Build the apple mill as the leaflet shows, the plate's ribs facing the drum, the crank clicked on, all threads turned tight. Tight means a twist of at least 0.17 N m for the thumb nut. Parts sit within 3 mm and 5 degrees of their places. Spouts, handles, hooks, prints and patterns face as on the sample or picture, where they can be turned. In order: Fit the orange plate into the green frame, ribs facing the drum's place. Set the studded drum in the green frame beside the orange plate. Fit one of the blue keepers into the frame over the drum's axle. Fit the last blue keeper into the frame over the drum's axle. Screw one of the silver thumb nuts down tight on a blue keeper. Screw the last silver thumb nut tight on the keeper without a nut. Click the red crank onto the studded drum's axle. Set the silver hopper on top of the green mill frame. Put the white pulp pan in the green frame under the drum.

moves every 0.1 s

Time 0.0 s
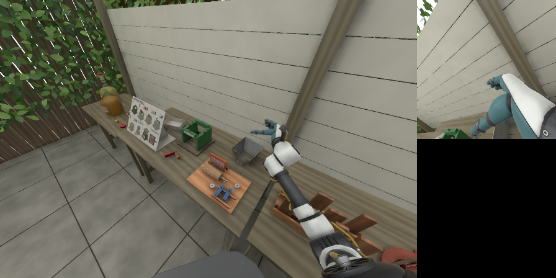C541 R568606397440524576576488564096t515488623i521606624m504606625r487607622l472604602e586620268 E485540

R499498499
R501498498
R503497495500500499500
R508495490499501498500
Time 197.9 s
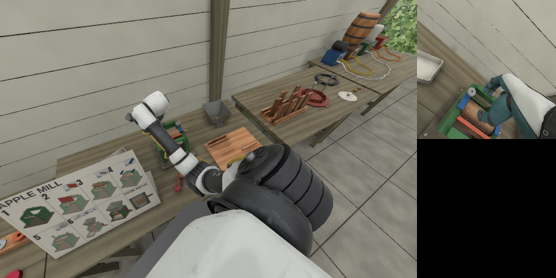C552 R439628369500600499443501582042t515518624i524575625m506575625r490540566l479539559e496621297 E450551

R520487497499505500500
R513491497
R506494498500502500500
hold
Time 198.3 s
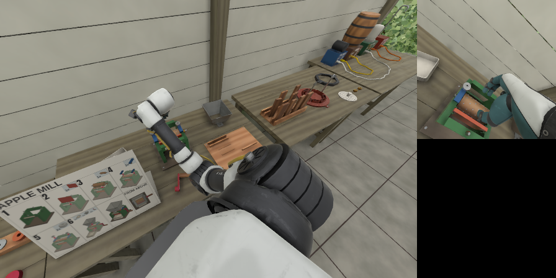C552 R444626369500600498447501585042t515518624i524575625m506575625r490540566l479539559e499621299 E450551

hold
hold
B495498504
B487495512
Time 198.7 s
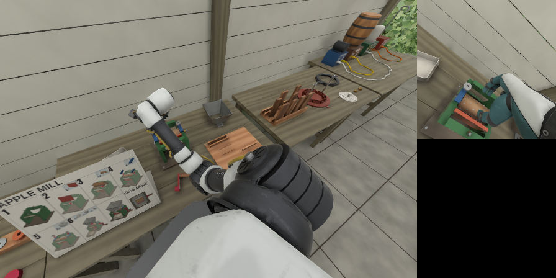C552 R445626369500600498447502585042t515518624i524575625m506575625r490540566l479539559e500621299 E450551

B478492522
B470489530
B462486537
B456484543
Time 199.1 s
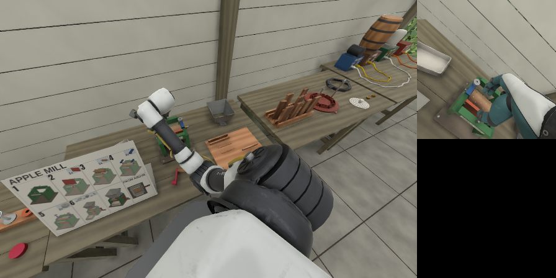C552 R445625369500600498447501585042t515518624i524575625m506575625r490540566l479539559e500622300 E450551

B451481549
B448480553
B446479555
B445478556
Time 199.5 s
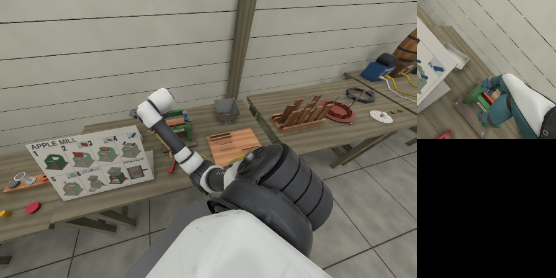C552 R445626369500600498447501585042t515518624i524575625m506575625r490540566l479539559e500621299 E450551

B445478555
B447479552
B450481550
B455483545
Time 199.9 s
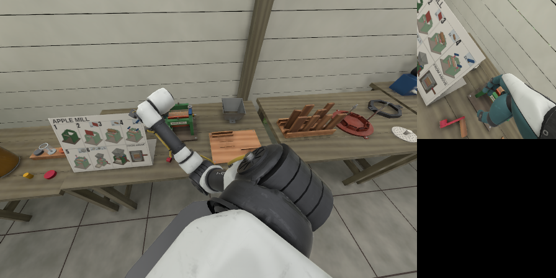C552 R444625369500600498447501585042t515518624i524575625m506575625r490540566l479539559e497621300 E450551

B462485539
B469488532
B477492524
B485495514
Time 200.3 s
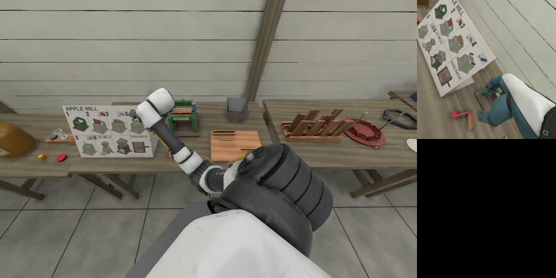C552 R443625369499600498447501585042t515518624i524575625m506575625r490540566l479539559e497621299 E450551

hold
hold
hold
hold
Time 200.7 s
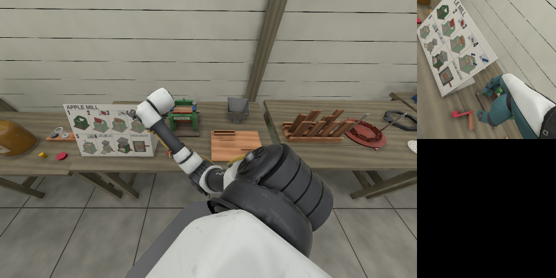C552 R444626369500600498447502585042t515518624i524575625m506575625r490540566l479539559e500621299 E450551

hold
hold
hold
hold
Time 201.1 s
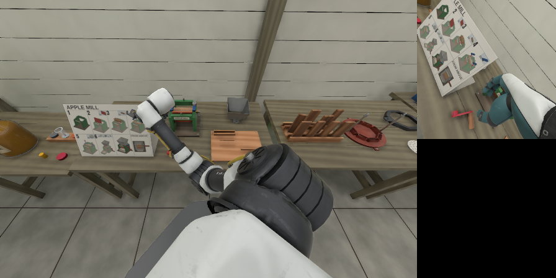C552 R444626369500600498447501585042t515518624i524575625m506575625r490540566l479539559e499621299 E450551

hold
hold
hold
R501501499500502500500
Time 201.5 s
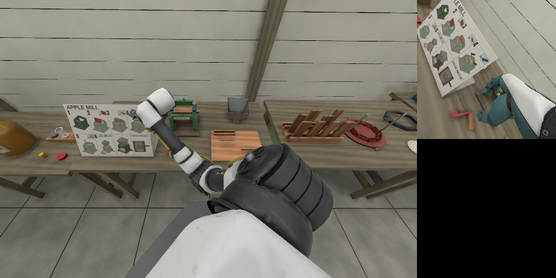C552 R444626369500600498447501585042t515518624i524575625m506575625r490540566l479539559e499621299 E450551

R503505499500504501500
R504511500500507501500
R506516501500511501500
R508522502500515502500
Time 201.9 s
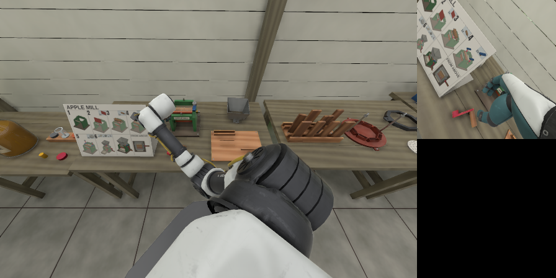C552 R446630370498600498456501590042t515518624i524575625m506575625r490540566l479539559e501623297 E450551

R509526502500517502500
R511528502500519503500
R511529502501519503500
R512529502501519503500
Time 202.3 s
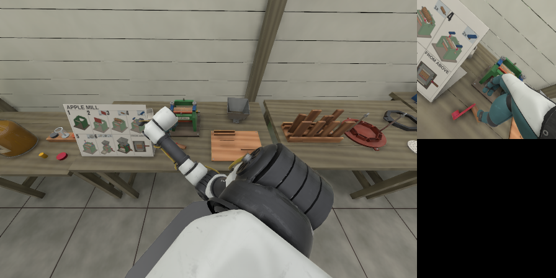C552 R450644371493600499484500599042t515518624i524575625m506575625r490540566l479539559e505626291 E450551

R512529502500519503500
R512529503500519503500
R511528504501519502500
R510529504501519502500
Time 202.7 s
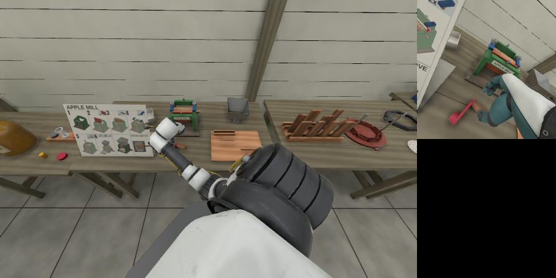C552 R455657373489599502512499599042t515518624i524575625m506575625r490540566l479539559e508628288 E450551

R509528504501519502500
R508523503500516502500
R506518503500513502500
R505513502501509501500
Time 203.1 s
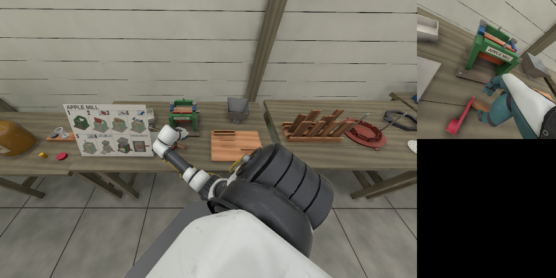C552 R458667375487599505533500594042t515518624i524575625m506575625r490540566l479539559e508628288 E450551

R503508501501506501500
hold
R500499499
hold
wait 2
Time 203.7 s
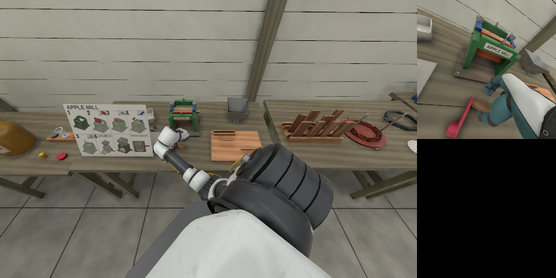C552 R459669376487599506537500593042t515518624i524575625m506575625r490540566l479539559e507628288 E450551

R500501499
R500505499
R501510499
R501514499499499500500
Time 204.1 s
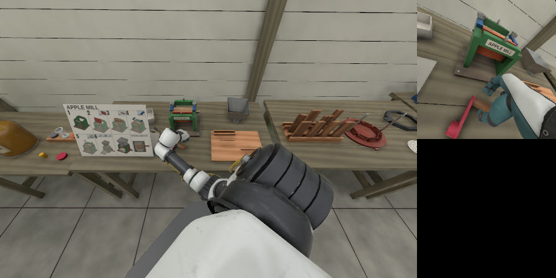C552 R459672376487599505537500593042t515518624i524575625m506575625r490540566l479539559e508628288 E450551

R501516499
R500516499
R500512499
R500507499
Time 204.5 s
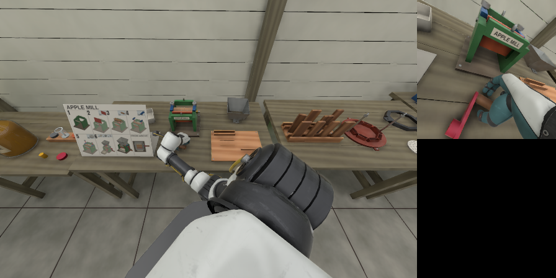C552 R459679376487599504536501593042t515518624i524575625m506575625r490540566l479539559e508628288 E450551

R500502499
hold
hold
Rt500504500i500495500m500496500
hold
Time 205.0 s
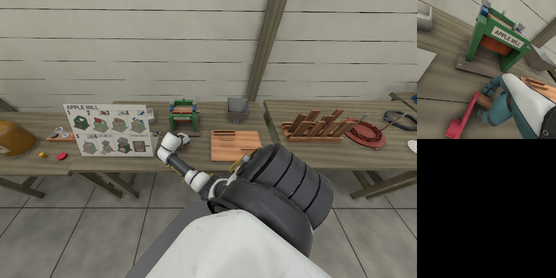C552 R459679376487599504536501593040t515519624i524574626m506575625r490540566l479539559e508628288 E450551

Rt500504500i500495500m500496500
Rt500503500i500495500m500496500
Rt500503500i500495500m500496500
Rt500503500i500494500m500496500
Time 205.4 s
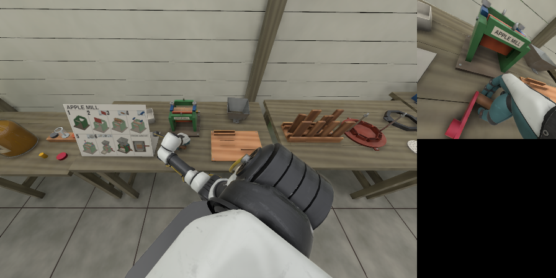C552 R459679376487599504536501593029t515524624i524567626m506568625r490540566l479539559e508628288 E450551

Rt500503500i500494500m500496500
Rt500504501i500494500m500496501
Rt500504500i500494499m500496500
Rt500499500i500499499m500495500
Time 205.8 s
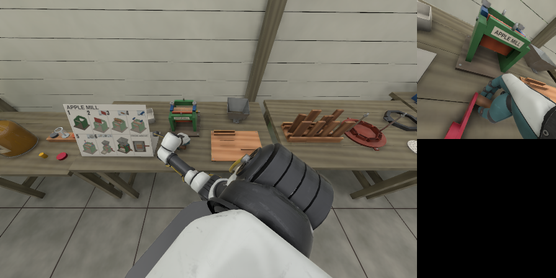C552 R459679376487599504536501593022t515526625i524562626m506564625r490540566l479539559e508628288 E450551

Rm500495500
Ri499500500m500495500
Rt501503500m500501500
Rt501511498i499497499m500498498r500500499l500500499
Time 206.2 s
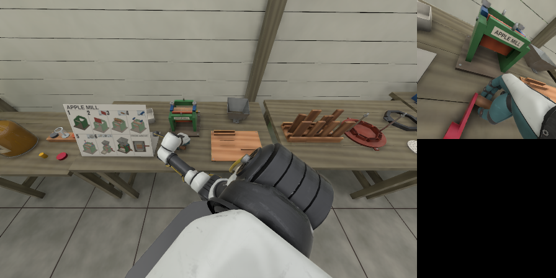C552 R459679376487599504536501593022t515525625i523562626m506561625r490540566l479539559e508628288 E450551

Rt501519495i499493497m500495497r500500497l500500497
Rt501521494i499490497m499491496l501500497
Rr500500497l501501497
Rm499490496r500500497l501501498
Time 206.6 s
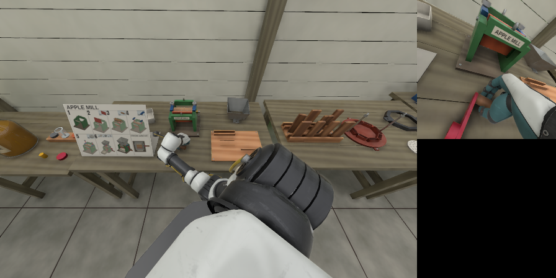C552 R459679376487599504536501593018t514528624i524561625m506561625r490540562l479540556e508628288 E450551

Rl501501498
Rt502519494r500500497l500500498
hold
Rr500501497l500500498
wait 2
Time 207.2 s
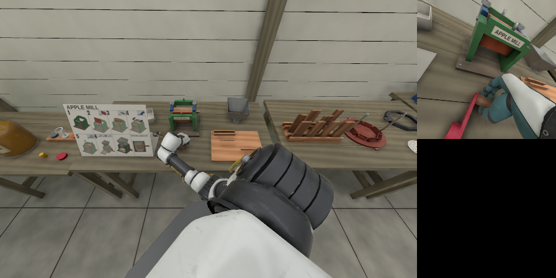C552 R459679376487599504536501593018t514528624i524561625m506561625r490541558l479540552e508628288 E450551

R500495499r500501498l500501499
R500491499
R504485501
R509480503501499500500r499501499l500501499
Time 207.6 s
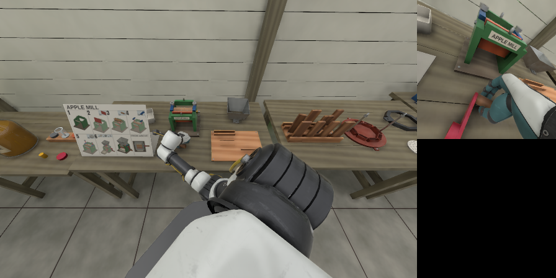C552 R460675376487599505536501593018t514528624i524561625m506561625r490542556l478541552e509628288 E450551

R517476507502497499500
R525475510503496499500
R534476515504496499500
R539479519504495499500
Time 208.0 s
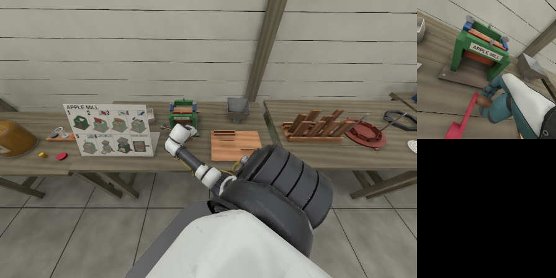C552 R472666382488599509531496595018t514528624i524561625m506561625r490543556l478542551e519629291 E450551

R543483523505495498500
R543486525505495498500
R542489528506496498500
R539491531506496498500
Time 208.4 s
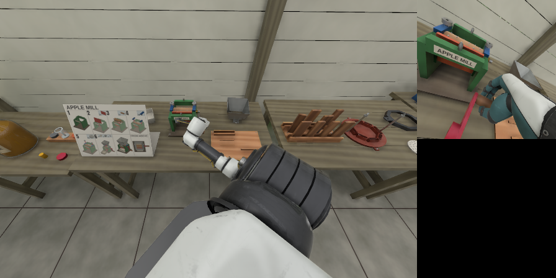C552 R489661393489598515524488596018t514528624i524561625m506561625r490543556l478542551e538625298 E450551

R537492535506495498500
R534491537506495498500
R530490540506495499500
R526489543506495500500
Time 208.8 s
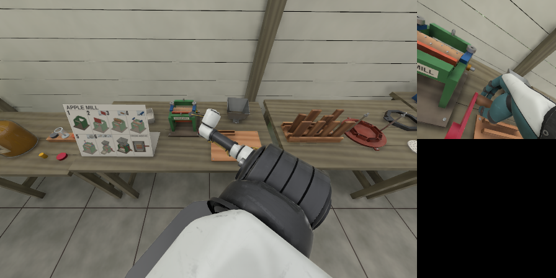C552 R503658410490597522516479597018t514528624i524561625m506561625r490543556l478542551e550617308 E450551

R521486545506495500500
R517484545506495500500
R511482544506494501500i498490496
R507480543506494502500
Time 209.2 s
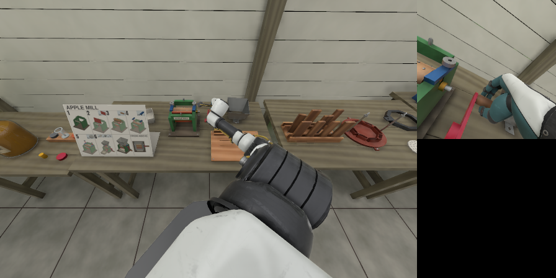C552 R509652429487595529508472596018t514528624i524561625m506561625r490543556l478542551e550610317 E450551

R501481537505495502500
R494485529504496501500
R489489519503498501500
R487492511502499501500
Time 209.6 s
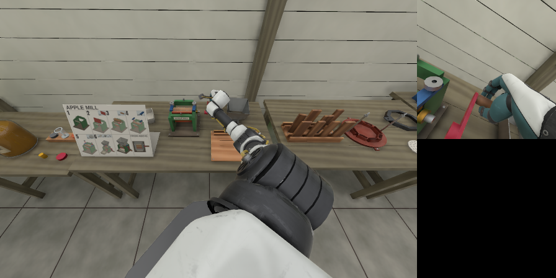C552 R507647441483593533504467594018t514527624i523561625m506561625r490543556l478542551e540606324 E450551

R489495504501499500500
R492496500
R496497498
hold
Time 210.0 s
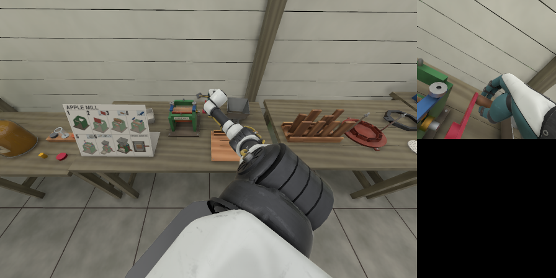C552 R504647442483593533504467594018t514527624i523561625m506561625r490543556l478542551e536606326 E450551

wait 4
R499497498
hold
hold
hold
R496497498t503524492i498489496m500490496
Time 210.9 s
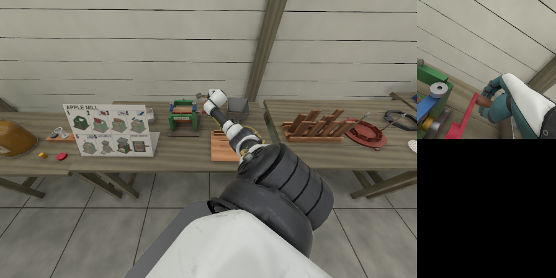C552 R504647442483593533504467594018t514527624i523561625m506561625r490543556l478542551e536606326 E450551

R493497497501499500500t503525492i498488496m500489496
R490497497
R490498498m499489495
R490498498
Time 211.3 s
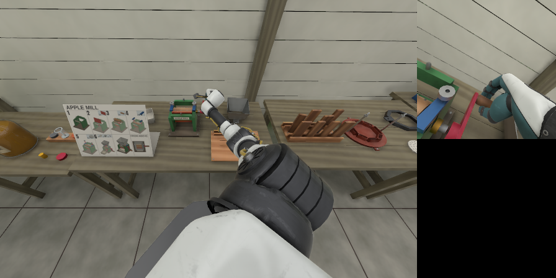C552 R500646442483593534503466594018t514528624i523561625m507561625r490543556l478542551e534607325 E450551

R492498498
R492497498
R491497498
R491498498500504501500
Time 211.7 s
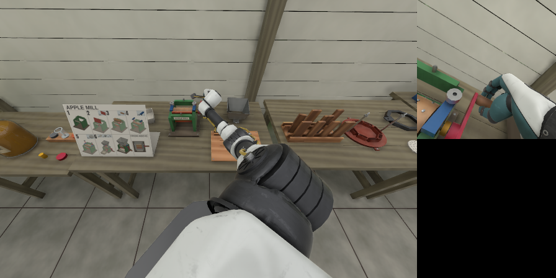C552 R497647441483593534503466594018t514528624i523560625m506561625r490543556l478542551e531607325 E450551

R492497498500507503500
R492497498500508504500
R494498498500507503500
hold
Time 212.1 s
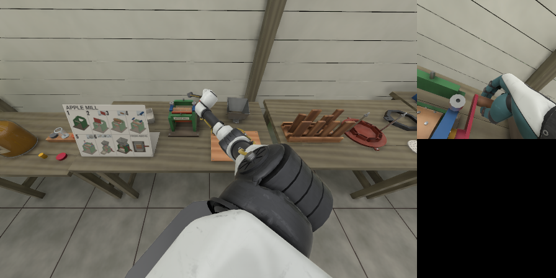C552 R495646442483592535513467593018t510528624i523560625m506562625r490543556l478542551e526607325 E450551

R497498497500500500500t509524492m499486494
R500498498500496499500
R504498498500493498500
R505498498501493498500
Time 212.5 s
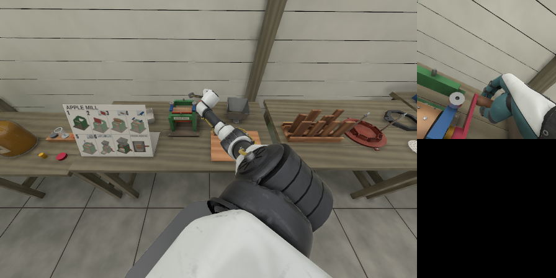C552 R496646442483592535507466594018t513528624i523560625m506561625r490543556l478542551e528607325 E450551

R506497498501494498500
hold
R502497498500499499500
Rm500489495
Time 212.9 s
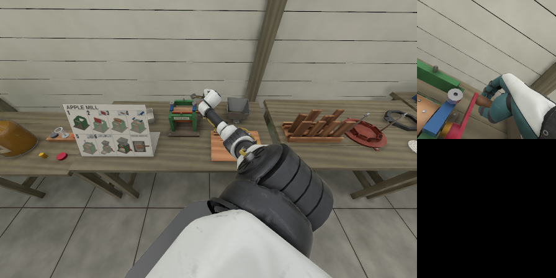C552 R497646441483592534503466594018t515527624i523560625m506560625r490543556l478542551e530607325 E450551

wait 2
Rt504520494i499491497m499492497
R500498499t503516496i499493498m499494498
R499501500t503513497i499495498m499495498
R499505500t502511497m499496498
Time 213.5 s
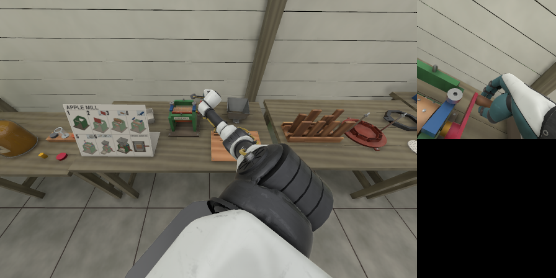C552 R497647442484592534503466594019t515527624i523561625m506561625r490543556l478542551e530607326 E450551

R499512501t502510498i500496499
R499518501t502508499m500496499
R499521498t502506499i500495499
R499522495t501505499i499495498m500495498r500500501
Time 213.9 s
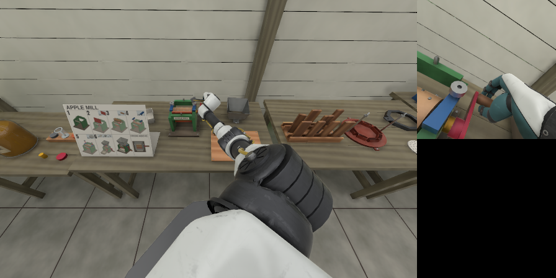C552 R496653443483593534503466594018t516529624i524562626m506562626r490543556l478542551e525606326 E450551

R500521492t500504499m500496498l501500501
R499519489
R500517485r500500501
R500515482500499501500t499501500i500497499m500498499
